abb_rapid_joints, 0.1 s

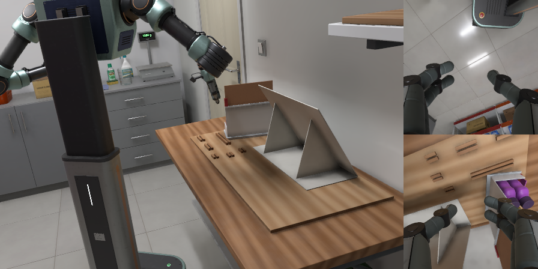R joints -23 51 131 31 -95 12, 332 -389 249, 13 -20 -97, 95 32 6, 40, tips 0 -29 146, 12 28 147, -12 28 147. L joints -36 38 139 30 -96 28, 232 299 216, 0 0 -100, -100 0 0, 49, tips 0 34 146, 12 -33 147, -12 -33 147. Torso joints 918. Base. Camera -1241 -839 667, 89 30 -34, 29 -95 -10
T_ROB_R: MoveAbsJ [-23.0,50.6,131.5,31.4,-94.7,11.6], vmax, fine, tool0;
T_ROB_R: g_MoveTo 40.0;
T_ROB_R: Set_thumb [0.0,-29.1,145.9];
T_ROB_R: Set_index [11.5,27.7,146.8];
T_ROB_R: Set_middle [-11.5,28.2,146.7];
T_ROB_L: MoveAbsJ [-36.2,37.8,139.4,29.6,-95.6,27.9], vmax, fine, tool0;
T_ROB_L: g_MoveTo 49.4;
T_ROB_L: Set_thumb [0.0,33.7,145.6];
T_ROB_L: Set_index [11.5,-32.6,146.7];
T_ROB_L: Set_middle [-11.5,-32.9,146.7];
Set_torso [917.5];
Set_base [0.0,0.0,0.0];

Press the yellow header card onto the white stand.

Stop;
